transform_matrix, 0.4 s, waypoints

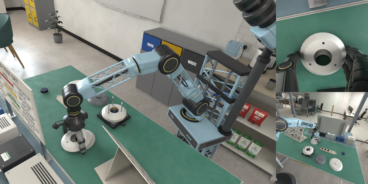R 846 25 31, 0 1 -100, 21 -98 -1, 145, tips 0 -82 178, 30 81 180, 0 86 178, -30 80 180. Base. Camera 904 725 826, -39 -72 -57, -91 40 12
matrix: 0.978 0.210 0.005 0.846 0.210 -0.978 0.007 0.025 0.006 -0.006 -1.000 0.031; gripper: 0.145; thumb: 0.000 -0.082 0.178; index: 0.030 0.081 0.180; middle: 0.000 0.086 0.178; ring: -0.030 0.080 0.180
base: 0.000 0.000 0.000

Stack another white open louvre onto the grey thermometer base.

matrix: 0.972 0.235 0.006 0.820 0.235 -0.972 0.007 0.011 0.008 -0.005 -1.000 0.097; gripper: 0.130; thumb: 0.000 -0.070 0.181; index: 0.030 0.076 0.181; middle: 0.000 0.073 0.181; ring: -0.030 0.078 0.180
